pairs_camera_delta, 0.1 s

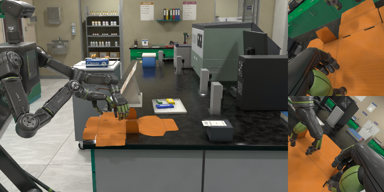R -208 77 1620, 33 86 38, 85 -45 28, 29, tips 15 26 124, 21 69 125, 4 71 125, -12 71 122, -27 72 109. L -149 121 1775, 3 97 22, -51 -18 84, 42, tips 15 -18 125, 21 -75 125, 4 -75 125, -12 -76 122, -27 -78 109. Base. Camera 600, -1 -97 -25

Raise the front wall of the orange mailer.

R: position x=-46 y=+12 z=+19 rotation rx=+0.5 ry=+2.3 rz=-1.3 grip=+2 thumb thumb_x=+0 thumb_y=-2 thumb_z=+0 index index_x=+0 index_y=+1 index_z=+0 middle middle_x=+0 middle_y=-1 middle_z=+0 ring ring_x=+0 ring_y=+1 ring_z=+0 little little_x=+0 little_y=+0 little_z=+0 | L: position x=-3 y=+27 z=-6 rotation rx=+1.3 ry=+1.3 rz=+1.8 grip=-1 thumb thumb_x=+0 thumb_y=+0 thumb_z=+0 index index_x=+0 index_y=+0 index_z=+0 middle middle_x=+0 middle_y=+0 middle_z=+0 ring ring_x=+0 ring_y=+0 ring_z=+0 little little_x=+0 little_y=+0 little_z=+0 | base forward=+0 left=+0 turn_left=+0.0
